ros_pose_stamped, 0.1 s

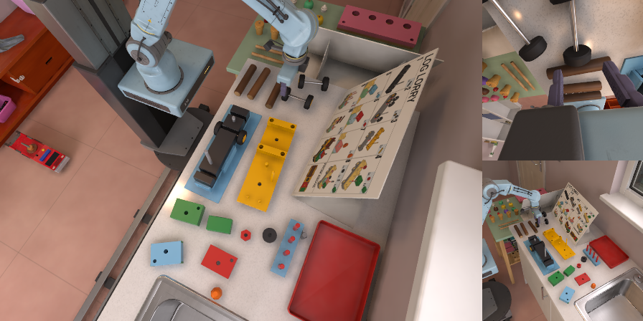R 575 59 76, 0 0 -100, -3 -100 0, 55. Base. Camera 706 -508 769, -21 32 -92, 91 42 -6
pose: {position: {x: 0.5749, y: 0.0589, z: 0.0756}, orientation: {x: 1.000, y: -0.013, z: 0.001, w: 0.000}}
gripper: {position: 0.0552}
base: {forward: 0.0000, left: 0.0000, turn_left: 0.000}

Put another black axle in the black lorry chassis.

pose: {position: {x: 0.5758, y: 0.0593, z: 0.0676}, orientation: {x: 1.000, y: -0.013, z: 0.001, w: 0.000}}
